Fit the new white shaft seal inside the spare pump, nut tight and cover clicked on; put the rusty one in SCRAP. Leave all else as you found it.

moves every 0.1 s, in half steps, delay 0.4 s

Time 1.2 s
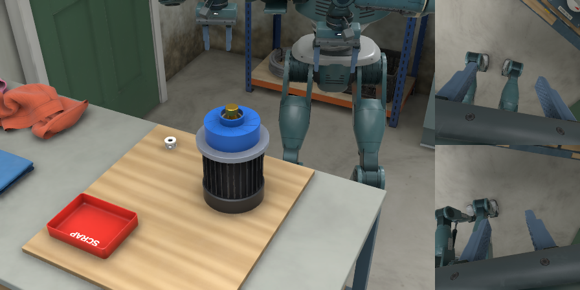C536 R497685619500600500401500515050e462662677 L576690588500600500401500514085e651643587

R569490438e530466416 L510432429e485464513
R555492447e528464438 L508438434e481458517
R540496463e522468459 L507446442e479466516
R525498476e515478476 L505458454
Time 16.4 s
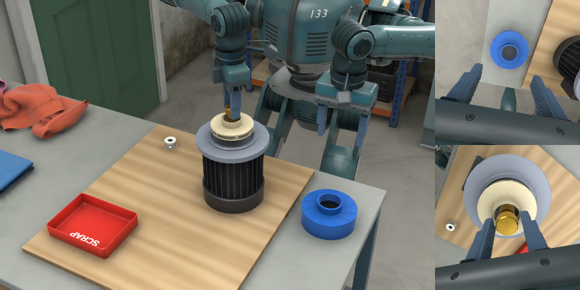C536 R505672515500600500520500402038e473624583 L560672485500600500412500548070e627634515

R500500500500388500500e494512497
R500500500502388498500
R500500500502390498500
R500500500502390500500
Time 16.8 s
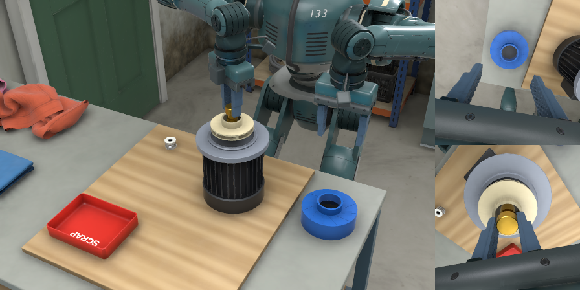C536 R505672515500600500561500421027e472625582 L560672485500600500412500548070e627634515

R500500500500388500500
R500500500500388500500
R500500500502390500500
R500500500502390500500
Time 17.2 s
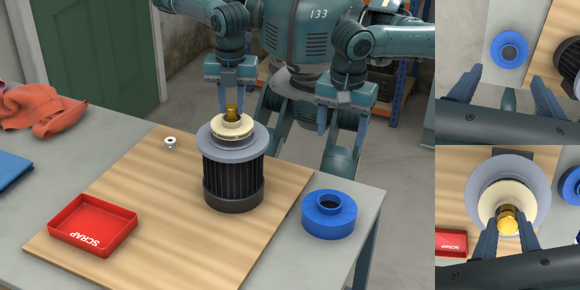C536 R505672515500600500600500493027e471628581 L560672485500600500412500548070e627634515

R500500500500390498500
R500500500500390498500e498506498
R500500500502390498500
R500500500502390500500
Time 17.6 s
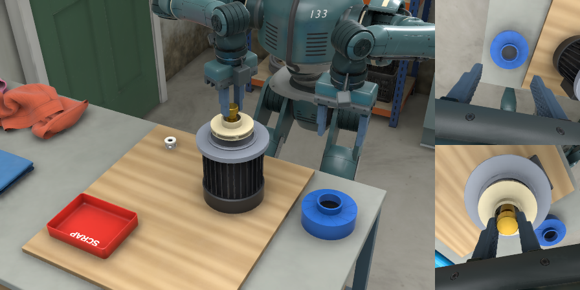C536 R505672515500600500572500569027e470632580 L560672485500600500412500548070e627634515

R500500500502388500500
R500500500502388498500
R500500500502390498500
R502500500502390500500
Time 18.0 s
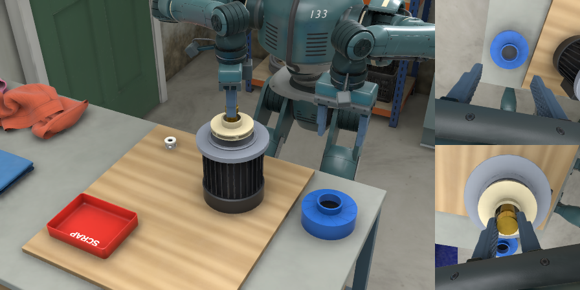C536 R505672515500600500508500600027e470634580 L560672485500600500412500548070e627634515

R502500498502390500500
R502500498502390500500
R500500498502390500500
R500500498500396500500
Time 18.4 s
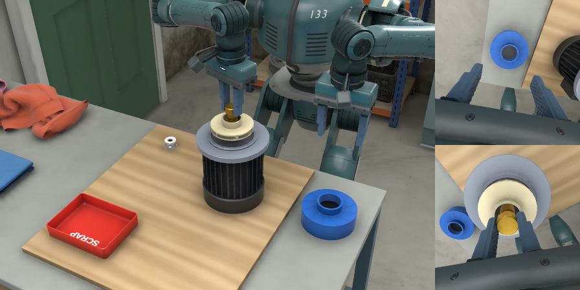C536 R505672515500600500424500565027e469636579 L560672485500600500412500548070e627634515

R502500498500436500500
R502500498500476500500
hold
hold
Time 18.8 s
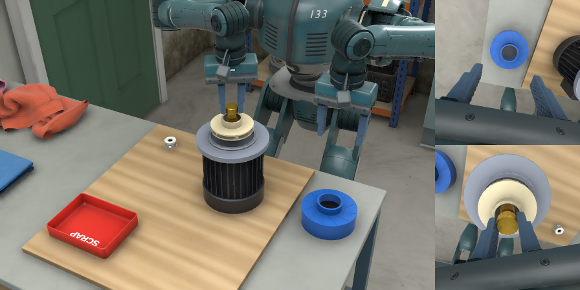C536 R504672515500600500400500497027e469638578 L560672485500600500412500548070e627634515

R502500498500548500511
R502500498500594500500e501482506
R500500500500610502500e502468511
R498500502500612502500
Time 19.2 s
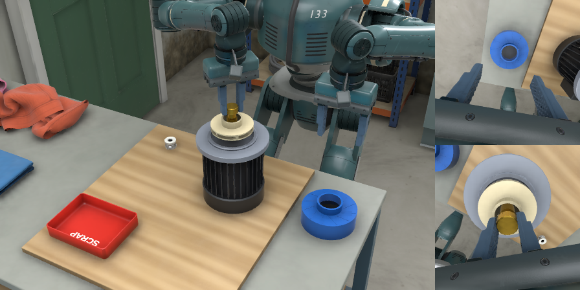C536 R504672515500600500405500468027e469639578 L560672485500600500412500548070e627634515

R500500500500612500500
R500500500498610500500
R500500500498610500500e501484506
R498500500500610500500
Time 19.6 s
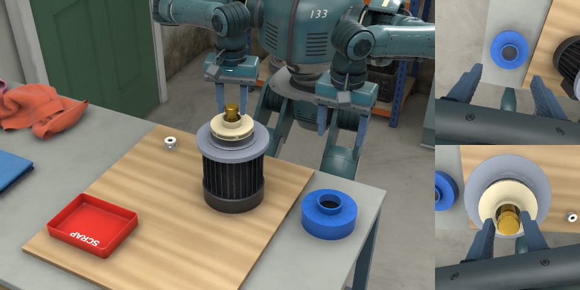C536 R505672515500600500406499533038e470635579 L560672485500600500412500548070e627634515

R500500500500610500500
R500500500500610500500
R500500500500610502500
R500500500500610502500
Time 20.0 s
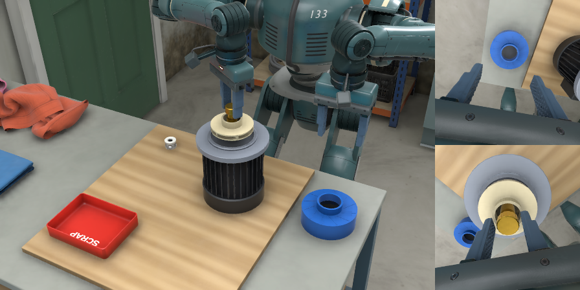C536 R505672515500600500462500592038e470633580 L560673485500600500412500548070e627634515

R500500500500610500500e505482507
R500500500498610500500
R500500500498612502500
R500500500500612502500
